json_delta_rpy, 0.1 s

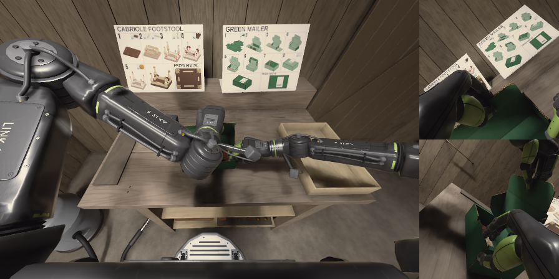R 408 -106 936, 9 52 -85, 14 83 53, 29, tips 15 24 125, 23 67 126, 6 69 126, -10 40 66, -21 39 60. L 448 -28 1089, 59 -8 -80, -80 11 -60, 0, tips 16 -40 123, 20 -52 125, 4 -50 125, -12 -47 121, -28 -49 109. Base. Head 0 49. Camera 102 -2 1410, 66 0 -75, 0 -100 0

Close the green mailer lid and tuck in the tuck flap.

{"right": {"position": {"x": 3.9, "y": -1.0, "z": 3.3}, "rotation": {"roll": -0.1, "pitch": -0.4, "yaw": 2.0}, "grip": 0.29, "index": {"index_x": -0.3, "index_y": 1.1, "index_z": 0.6}}, "left": {"position": {"x": -0.8, "y": -0.3, "z": 0.3}, "thumb": {"thumb_x": -1.1, "thumb_y": 0.9, "thumb_z": 0.9}}}
